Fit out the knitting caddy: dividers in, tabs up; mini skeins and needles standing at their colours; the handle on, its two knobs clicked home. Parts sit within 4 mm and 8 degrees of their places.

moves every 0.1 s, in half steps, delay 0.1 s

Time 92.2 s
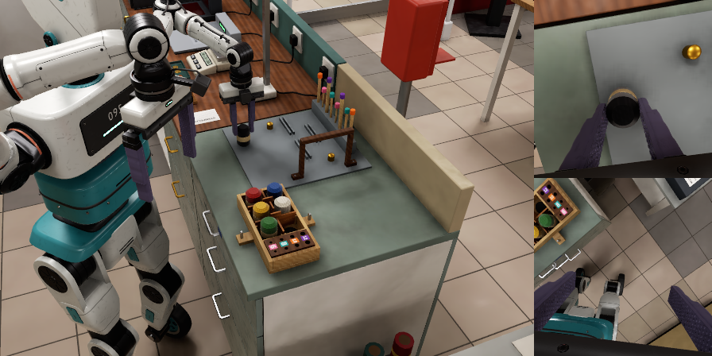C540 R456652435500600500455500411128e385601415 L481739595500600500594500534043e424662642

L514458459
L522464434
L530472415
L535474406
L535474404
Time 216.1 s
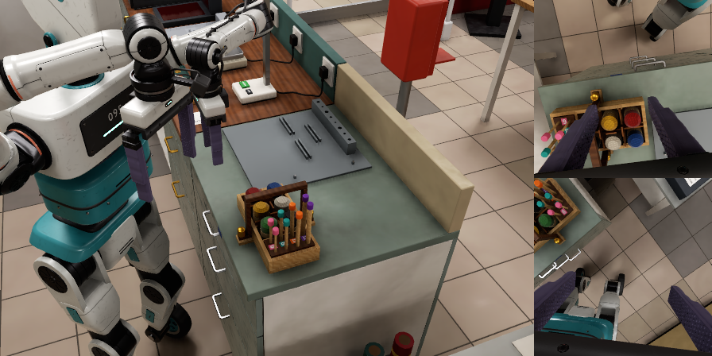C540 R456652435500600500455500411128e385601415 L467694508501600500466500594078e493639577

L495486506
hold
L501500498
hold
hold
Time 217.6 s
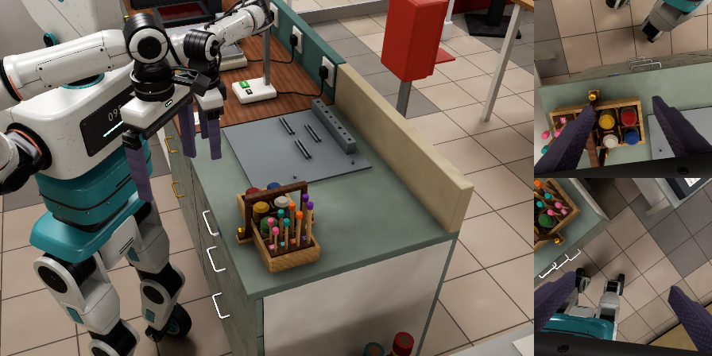C540 R456652435500600500455500411128e385601415 L466691509501600500465500594080e492637577

done
